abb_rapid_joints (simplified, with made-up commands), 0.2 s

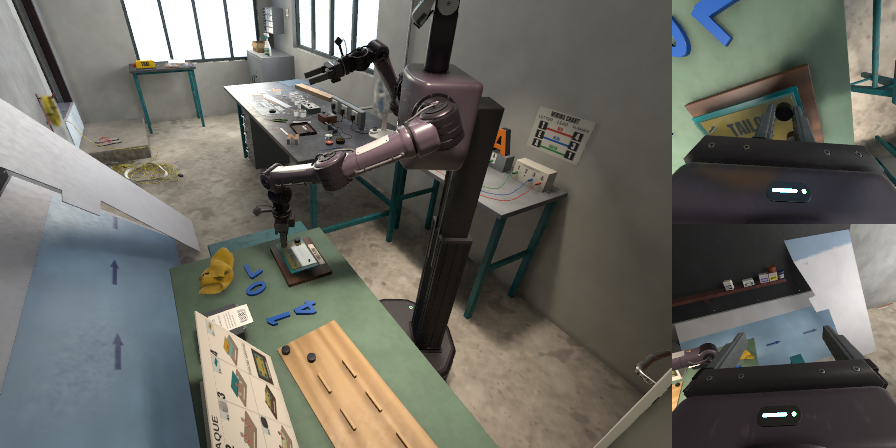R joints -12 59 61 144 -73 -9 -73, 451 -313 588, 93 23 -29, 23 -97 -2, 110. L joints 65 5 -94 46 -68 -14 -47, 535 46 69, 0 1 -100, 6 -100 -1, 24. Torso joints 888. Base. Camera 334 1091 878, 0 -82 -57, -100 -2 2
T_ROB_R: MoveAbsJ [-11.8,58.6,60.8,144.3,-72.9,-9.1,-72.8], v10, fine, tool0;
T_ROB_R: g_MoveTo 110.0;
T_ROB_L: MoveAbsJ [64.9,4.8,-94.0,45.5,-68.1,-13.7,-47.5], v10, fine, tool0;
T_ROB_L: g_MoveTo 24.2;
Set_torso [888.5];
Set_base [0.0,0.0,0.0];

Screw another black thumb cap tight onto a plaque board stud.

T_ROB_R: MoveAbsJ [-11.7,58.7,60.8,144.3,-72.9,-9.1,-72.7], v10, fine, tool0;
T_ROB_L: MoveAbsJ [67.4,4.4,-100.8,46.9,-65.5,-8.4,-70.4], v150, fine, tool0;
T_ROB_L: g_MoveTo 0.0;
